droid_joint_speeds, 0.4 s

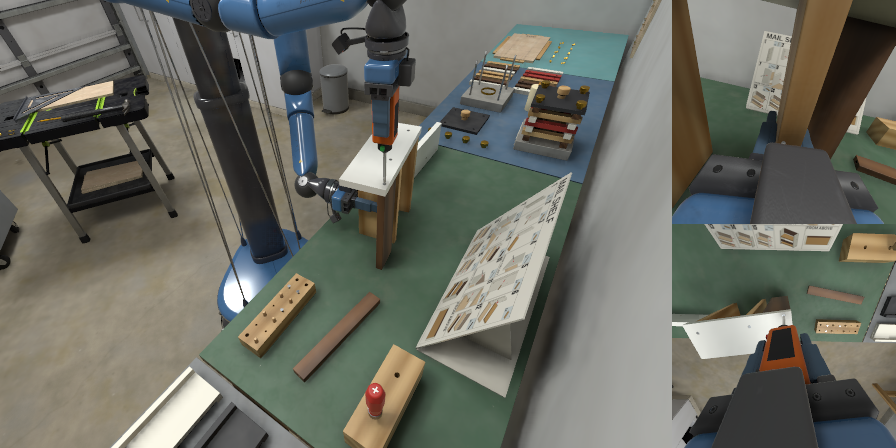R joints -46 71 31 0 -101 -1, 549 270 1224, 1 2 -100, 74 -68 0, 46. L joints -15 -10 68 -107 -64 125, 456 310 931, 72 69 -1, 69 -72 -1, 22. Torso joints 831. Base. Camera 1092 -9 1557, -69 21 -70, 35 93 -7

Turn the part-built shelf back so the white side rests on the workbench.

[0.00, -0.02, 0.18, 0.00, -0.16, 0.00, 0.61, -0.01, 0.00, 0.00, 0.00, -0.01, 0.00, 1.00, 0.000, 0.000, 0.000, 0.000]
